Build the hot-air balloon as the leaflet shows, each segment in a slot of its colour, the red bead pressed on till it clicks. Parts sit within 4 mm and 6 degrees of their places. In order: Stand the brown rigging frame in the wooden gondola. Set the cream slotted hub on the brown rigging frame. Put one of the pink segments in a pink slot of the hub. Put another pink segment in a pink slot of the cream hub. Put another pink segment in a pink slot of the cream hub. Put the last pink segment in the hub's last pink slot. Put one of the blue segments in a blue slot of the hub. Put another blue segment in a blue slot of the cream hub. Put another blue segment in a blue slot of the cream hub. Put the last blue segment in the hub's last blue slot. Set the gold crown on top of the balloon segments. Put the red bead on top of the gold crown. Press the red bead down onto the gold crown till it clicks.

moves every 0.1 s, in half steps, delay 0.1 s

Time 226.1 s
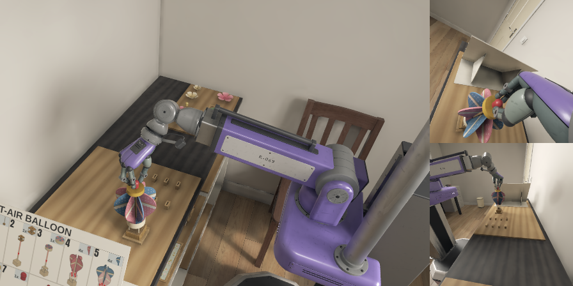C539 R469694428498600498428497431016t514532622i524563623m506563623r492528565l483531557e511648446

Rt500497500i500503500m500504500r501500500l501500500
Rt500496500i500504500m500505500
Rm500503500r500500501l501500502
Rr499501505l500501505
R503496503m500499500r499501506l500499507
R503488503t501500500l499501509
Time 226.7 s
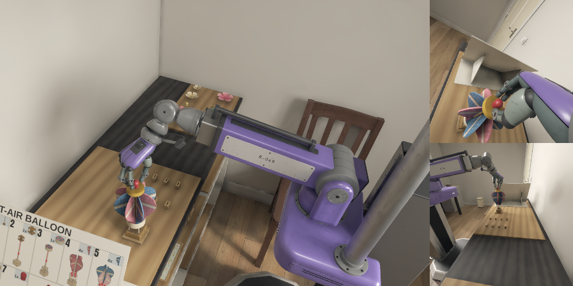C539 R469694428499600498428497431024t514528622i524567623m506568623r492529568l483531559e511648446

R501482501t501503500i500499500m501498500r499502508l499502510
R501480501503500497500t501506500i500495500m501495500
R501484501504500496500m500495500
Rt500505500i500495500m500495500
R501496501t500505500i500495499m500495500
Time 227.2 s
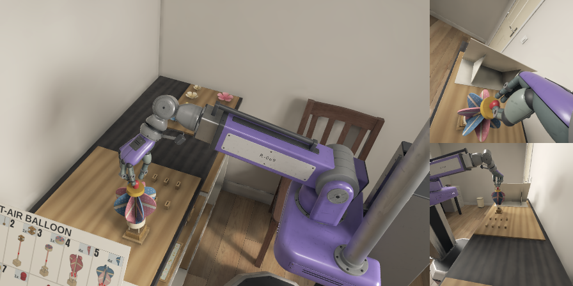C539 R469690429500600500428500431014t516533622i524563623m506562623r491531578l482532570e511644446

Ri500495499m500495500
R503498503501500501500t500502499i500498500m500498500
Rt500506497i499497499m500497498r500499497l501499498
Rt499501500i500499500m500499500r500500499l500500501
Rt500505499i500497500m500497499l501500500
